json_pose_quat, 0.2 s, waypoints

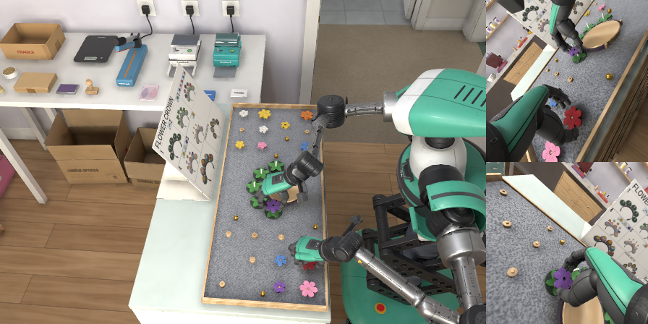R 545 95 51, 0 -1 -100, 100 0 0, 39, tips 15 19 124, 24 73 125, 7 74 125, -10 42 56, -22 42 50. L 431 275 38, 0 0 -100, -89 46 0, 49, tips 15 -15 124, 24 -79 125, 6 -79 126, -10 -40 66, -21 -39 60. Base. Camera 515 883 1190, 10 -64 -76, -99 -9 -5
{"right": {"position": [0.545, 0.095, 0.051], "rotation": [0.001, 0.707, 0.707, -0.003], "gripper": 0.039, "thumb": [0.015, 0.019, 0.124], "index": [0.024, 0.073, 0.125], "middle": [0.007, 0.074, 0.125], "ring": [-0.010, 0.042, 0.056], "little": [-0.022, 0.042, 0.050]}, "left": {"position": [0.431, 0.275, 0.038], "rotation": [0.002, -0.518, 0.856, 0.001], "gripper": 0.049, "thumb": [0.015, -0.015, 0.124], "index": [0.024, -0.079, 0.125], "middle": [0.006, -0.079, 0.126], "ring": [-0.010, -0.040, 0.066], "little": [-0.021, -0.039, 0.060]}, "base": [0.000, 0.000, 0.000]}

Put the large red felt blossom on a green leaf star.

{"right": {"position": [0.544, 0.095, 0.047], "gripper": 0.024, "thumb": [0.016, 0.034, 0.121], "index": [0.023, 0.066, 0.124], "middle": [0.006, 0.066, 0.123], "ring": [-0.011, 0.042, 0.056]}, "left": {"position": [0.430, 0.276, 0.032]}}
